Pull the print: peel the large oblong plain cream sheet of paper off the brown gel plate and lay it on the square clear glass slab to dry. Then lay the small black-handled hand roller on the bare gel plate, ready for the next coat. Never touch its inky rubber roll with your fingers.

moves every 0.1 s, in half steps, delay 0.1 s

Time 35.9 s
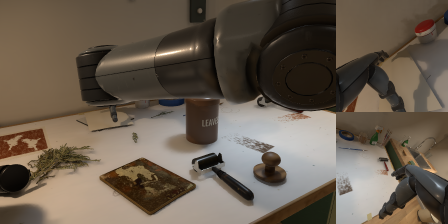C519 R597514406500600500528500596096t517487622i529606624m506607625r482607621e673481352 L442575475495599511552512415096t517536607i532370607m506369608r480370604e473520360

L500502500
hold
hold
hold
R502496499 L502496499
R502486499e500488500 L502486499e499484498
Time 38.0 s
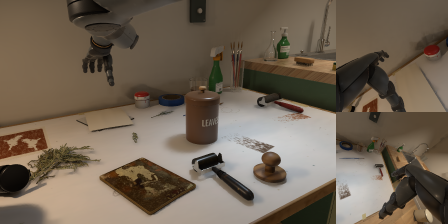C519 R597483406500600500528500596096t517487622i529606623m506607625r482607621e673451352 L442544475495599511552512415096t517536607i532370607m506369608r480370604e473490360

R500460500e500462500 L500460500e501462502
R502468499e501464502 L500468500e501464502
R502480499e503472500 L500480500e503472500
R500492500 L500492500
hold
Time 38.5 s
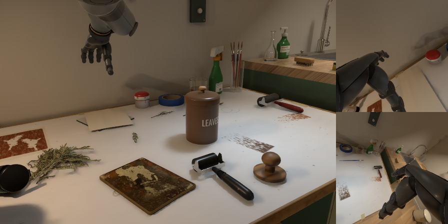C519 R597474406500600500528500596096t517487622i529606623m506607625r482607621e673442352 L442535475495599511552512415096t517536607i532370607m506369608r480370604e473480360

hold
hold
hold
hold
L502498499e503514497
Le509532498
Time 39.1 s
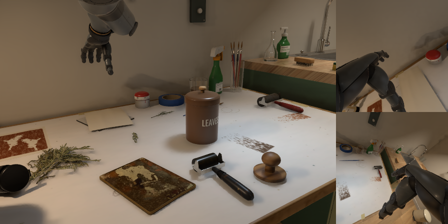C519 R597474406500600500528500596096t517487622i529606623m506607625r482607621e673441352 L442535475495599511552512415096t517536607i532370607m506369608r480370604e473480360

Le513540500
L500502500e515540503
Le518538506
Le521538506
L502500499500500500500e522536508
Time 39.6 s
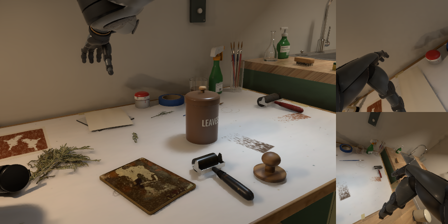C519 R597474406500600500528500596096t517487622i529606623m506607625r482607621e673441352 L442535475495599511552513415096t517536607i532370607m506369608r480370604e476490360

Le518526506
hold
hold
hold
L507502486499506498500t500496503i499505505m500504504r500504504
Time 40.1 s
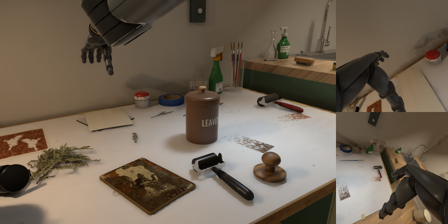C519 R597474406500600500528500596096t517487622i529606623m506607625r482607621e673441352 L442535475495599511552513415096t517536607i532370607m506369608r480370604e480495361

L516508472499514498500t500493508i499511509m500510509r501510508
L525518449497526497500t500488509i498514510m500512509r501512510
L534522431497534497500t500488507i498515510m500513509r501512509
L539526419497540497500t500489505i499513508m500512508r501512508
L543528413496542495500i499511507m500511507r501513507
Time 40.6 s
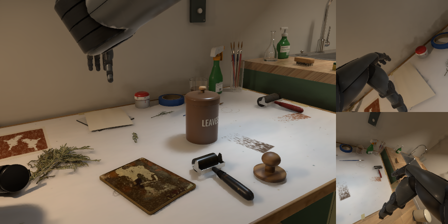C519 R597474406500600500528500596096t517487622i529606623m506607625r482607621e673441352 L447538465498599511536511407096t517525616i530384618m506382617r481382614e473497348

L547528412496542495500i499512504m500512504r501512504
L551526414496542495500i499512503m500512502r501512502
L553526413496542495500t499497501i499512501m500511501r501511500
L554524414496542495500t499495502i499507498m500512500r501512500
L557522415495538494500t499491504i500504498m500512500r501512500
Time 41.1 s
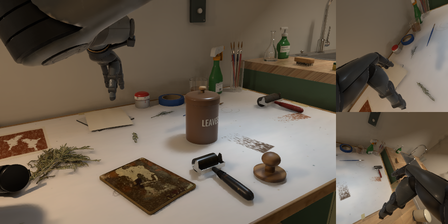C519 R597474406500600500528500596096t517487622i529606623m506607625r482607621e673441352 L460546442503600508499508400096t517517620i528405627m506400625r483401621e465497325

L558520419493534495500t500489503i500505499m500512500r501513500
L561520419495534497500t500491502i499510500m500512500r501512500
L562518421495534497500t500491501i499512500m500511500r500505500
L565516421495534497500t500489500i500505500m500505500r500505500
L566518423495534497500t500489500i500505500m500504500
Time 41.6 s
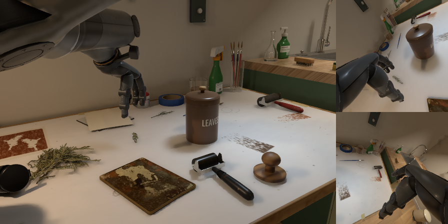C519 R597474406500600500528500596096t517487622i529606623m506607625r482607621e673441352 L474551422506600503470505405071t517504624i527416625m506417625r484419621e464495307

L569518423495534497500t500490500r500503500
L571518426495534497500t500490500
L574518429496532498500t500499500m500501500e503486466
L576520432496530498500t500496500i500504500m500502500
L582520436496530498500t500497500i500499500m500499500
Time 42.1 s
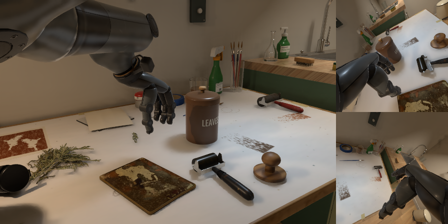C519 R597474406500600500528500596096t517487622i529606623m506607625r482607621e673441352 L492556401508600497442502418049t517489624i526423625m506423625r485422621e465493296

L583518440497528500500t500495500i500499500m500499500
L584520444499528498500i500500499m500499500
L586520448499528498500i500499500
L584518452497528500500i500499500
L577516458497524500500
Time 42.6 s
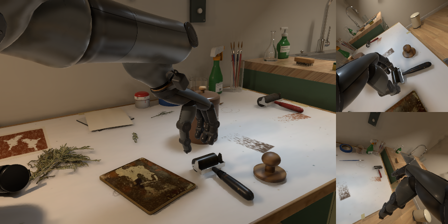C519 R597474406500600500528500596096t517487622i529606623m506607625r482607621e673441352 L513561384507600493423501437045t517485624i526424624m506423625r485422621e466491291

L559514468499518498500
L539508478499512498500
L520504489
L505500496500502500500
L500500500
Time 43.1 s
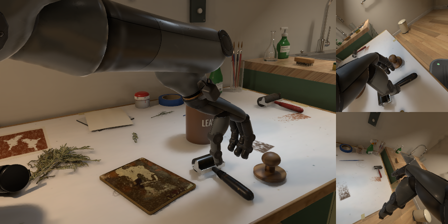C519 R597474406500600500528500596096t517487622i529606623m506607625r482607621e673441352 L529565375505599490413500451045t517484624i526422625m506423625r485422621e466492294

hold
L500502500
L498514501
L498526501
L498536501
L499542498
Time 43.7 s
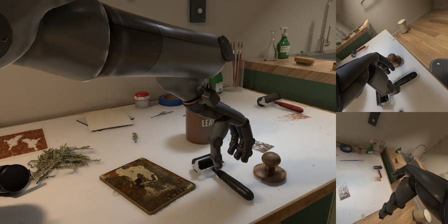C519 R597474406500600500528500596096t517487622i529606623m506607625r482607621e673441352 L529568375505599491413500451045t517484624i526422625m506423625r485422621e466494294

L500538500
L500532500
L500528500
L500524500
L499514498
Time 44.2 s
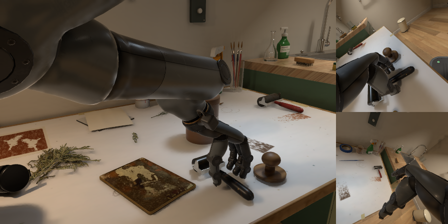C519 R597474406500600500528500596096t517487622i529606623m506607625r482607621e673441352 L529577375505599491413500451045t517484624i526422625m506423625r485422621e467498296

L499508498
Lm500499501
hold
L497504497t500497499i500502500m500501501r500503500
L497502497t500491499i499508500m500507501r501508500
L499498498t500488500i499512500m500511501r501512500
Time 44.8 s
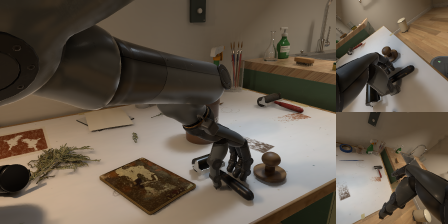C519 R597474406500600500528500596096t517487622i529606623m506607625r482607621e673441352 L529578375505600492413501451044t517484624i526423625m506424624r485423621e468498296

Lt500489500i499512500m500511500r501512500
Lt500490500i499512500m500512500r501512500
L499498498t500491500i500505500m500505500r500505500
Lt500497500i499505500m500505500r500505500
L500500500t500503500i500501500m500505500r500505500
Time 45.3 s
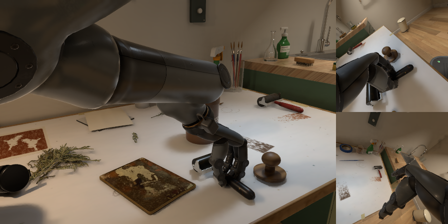C519 R597474406500600500528500596096t517487622i529606623m506607625r482607621e673441352 L529578375505599491413500451015t517469624i525438625m506439625r486439621e468498296

Lm500503500
Lt501491498i500504499m500500499r500504500
Lt501483496i499508497m500499499r500501499
Lt502479494i499509497m500501499r500502499
L500498500t502482495i499510497m500503499r500503499
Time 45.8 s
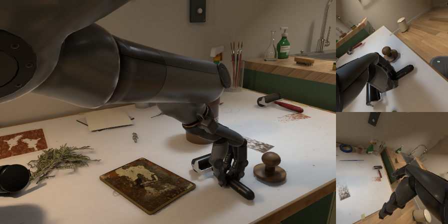C519 R597474406500600500528500596096t517487622i529606623m506607625r482607621e673441352 L529578375505599491413500451013t517469624i525439625m506440624r487443622e468498296

L500490500r500503499
L500480500i499511496
L500470500
L500464500
L500464500
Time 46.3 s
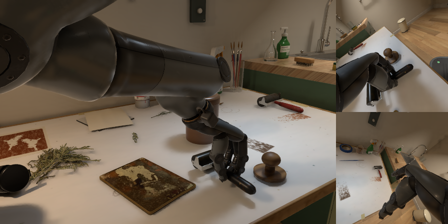C519 R597474406500600500528500596096t517487622i529606623m506607625r482607621e673441352 L529574375505599491413500451012t517468624i525439625m506440624r487443621e467496295

L500468500
L500480500
hold
hold
hold
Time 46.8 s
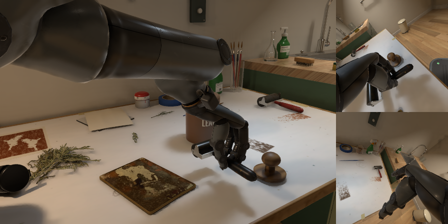C519 R597474406500600500528500596096t517487622i529606623m506607625r482607621e673441352 L529568375505599491413500451012t517468624i525439625m506440624r487443621e466493294

L483500501500498500500
L463498502500494500500
L436498501500490500500
L412500500500486500500
L396502500500484500500
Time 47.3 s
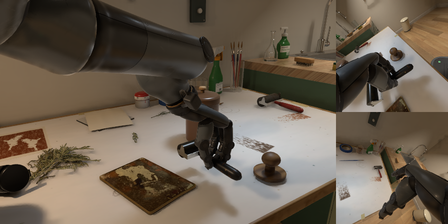C519 R597474406500600500528500596096t517487622i529606623m506607625r482607621e673441352 L519568375506599491416500447012t517468624i525439625m506440624r486443621e466490292

L392502500500484500500
L398500501500484500500
L406502502500486500500
L429508501498488501500
L454514501498492501500
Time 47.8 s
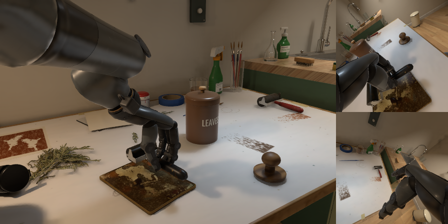C519 R597474406500600500528500596096t517487622i529606623m506607625r482607621e673441352 L491569376507599492424501435012t517468624i525439625m506440624r487443621e467488284

L476520502
L489526499
L497528500
L500526500
L502516499
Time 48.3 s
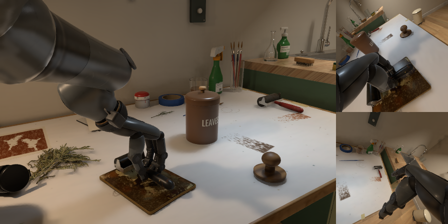C519 R597474406500600500528500596096t517487622i529606623m506607625r482607621e673441352 L487575376507599492426500433012t517468624i525439625m506440624r487443621e468490286

hold
hold
L500500500
hold
hold
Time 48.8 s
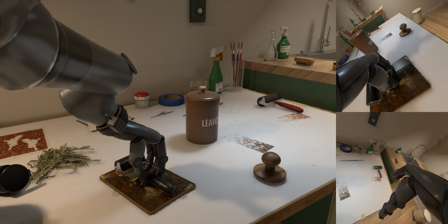C519 R597474406500600500528500596096t517487622i529606623m506607625r482607621e673441352 L487576376507599492426500433012t517468624i525439625m506440624r487443621e468491286

Lt501489497i499508498m500502499
Lt500497499i500502499m500501499r500501500
Lt500501500i500499500m500499500r500499500
Lt500501500i500499500m500498500r500498500
Lt500501500i500498500m500498500r500498500
Lt500502500i500498500m500497500r500497500
Lt500506499i501494499m500494500r499492500
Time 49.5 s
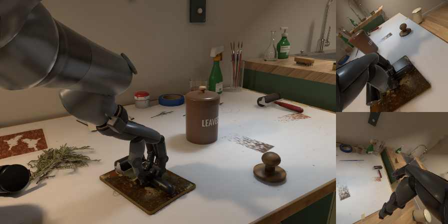C519 R597474406500600500528500596096t517487622i529606623m506607625r482607621e673441352 L487576376507599492426500433017t517470624i525437625m506438624r486441621e468492286

Lt500510500i501490500m500489501r499486500
Lt500512500i501488500m500487500
Lm500490500r499490500
Lm500493500r499494500
Lm500498500
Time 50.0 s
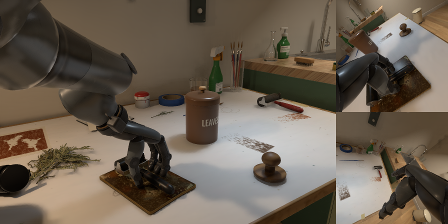C519 R597474406500600500528500596096t517487622i529606623m506607625r482607621e673441352 L487576376507599492426500433043t517483624i526424625m506423624r485425621e468491286

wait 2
L500498500
L500486500
L500470500
L500452500
L498440501e503490482
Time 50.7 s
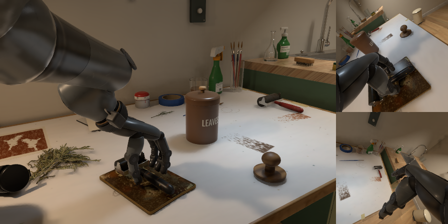C519 R597474406500600500528500596096t517487622i529606623m506607625r482607621e673441352 L487573376507599492426500433045t517484624i526423625m506422624r485423621e468490285

L494436505e515514480
L482438510e518528488
L461442522e503518510
L441446532e487504529
L437450536e479494538
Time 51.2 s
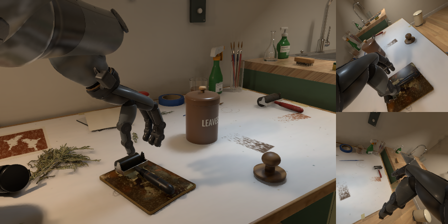C519 R597474406500600500528500596096t517487622i529606623m506607625r482607621e673441352 L482557379507599492426500433045t517484624i526423625m506422624r485423621e470492283

L443458534e479490538
L458468524
L473478514
L487488506
hold
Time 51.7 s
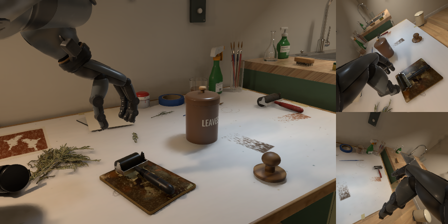C519 R597474406500600500528500596096t517487622i529606623m506607625r482607621e673441352 L469547386507599492426500433045t517484624i526423625m506422624r485423621e466491291

hold
hold
hold
hold
hold
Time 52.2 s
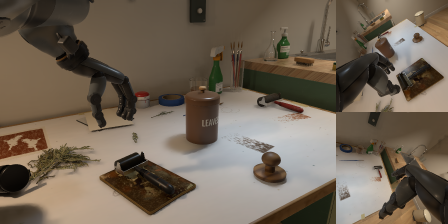C519 R597474406500600500528500596096t517487622i529606623m506607625r482607621e673441352 L469546387507599492426500433045t517484624i526423625m506422624r485423621e466490291

hold
hold
hold
hold
hold
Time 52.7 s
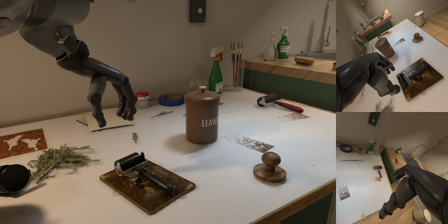C519 R597474406500600500528500596096t517487622i529606623m506607625r482607621e673441352 L469546387507599492426500433045t517484624i526423625m506422624r485423621e466490291

done
